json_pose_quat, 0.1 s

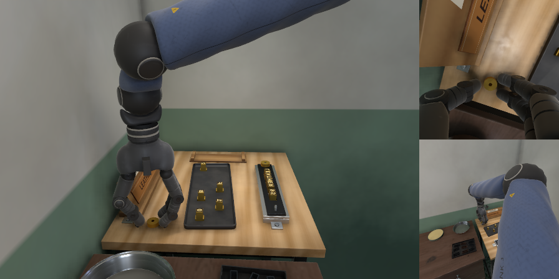R 950 -8 26, 0 1 -100, -64 -77 -1, 28, tips 0 -26 176, 15 24 178, -15 25 178. Base. Camera 530 341 406, 56 -75 -36, -80 -60 -1
{"arm": {"position": [0.950, -0.008, 0.026], "rotation": [0.003, -0.941, 0.339, 0.000], "gripper": 0.028, "thumb": [0.000, -0.026, 0.176], "index": [0.015, 0.024, 0.178], "middle": [-0.015, 0.025, 0.178]}, "base": [0.000, 0.000, 0.000]}

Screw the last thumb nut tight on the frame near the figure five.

{"arm": {"position": [0.950, -0.009, 0.022], "rotation": [0.004, -0.941, 0.339, -0.001], "gripper": 0.019, "thumb": [0.000, -0.022, 0.177], "index": [0.015, 0.020, 0.179], "middle": [-0.015, 0.019, 0.178]}}
